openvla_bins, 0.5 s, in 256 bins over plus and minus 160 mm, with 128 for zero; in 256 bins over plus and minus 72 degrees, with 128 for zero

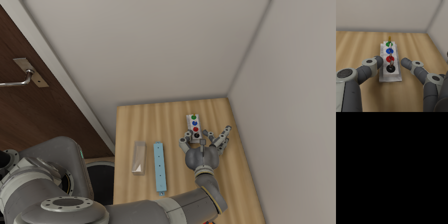R 117 87 766, 2 -57 82, 100 -1 -4, 36, tips 0 -31 176, 30 113 166, 0 29 178, -30 113 166. Camera 763, 0 -50 -87

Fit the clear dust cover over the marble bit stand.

128 128 128 128 128 128 103 128 126 128 128 131 125 128 129 128 128 133 124
